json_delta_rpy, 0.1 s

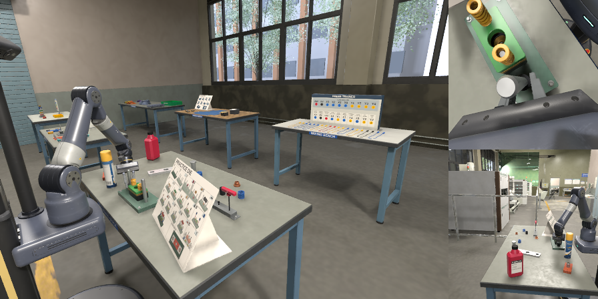R 363 133 49, -13 -47 -88, -97 26 0, 29. Base. Camera -31 -1090 580, 63 72 -29, 75 -67 -4

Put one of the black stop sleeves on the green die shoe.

{"arm": {"rotation": {"roll": -0.1, "pitch": -0.2, "yaw": 0.0}, "grip": 0.36}}
